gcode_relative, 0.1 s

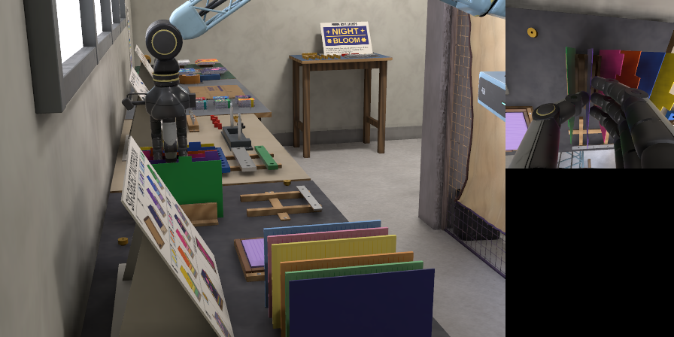R 919 104 154, 2 -8 -100, 25 -97 8, 1, tips 0 -13 176, 30 11 178, 0 11 178, -30 11 178. Camera 561 1594 526, 11 -96 -26, -99 -10 -2

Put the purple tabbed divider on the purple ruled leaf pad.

G91 G1 X0.1 Y0.1 Z5.4 A0.0 B0.0 C0.0 S0.0
M100 (thumb) 0.0 -1.5 0.1
M100 (middle) 0.0 -1.3 0.0
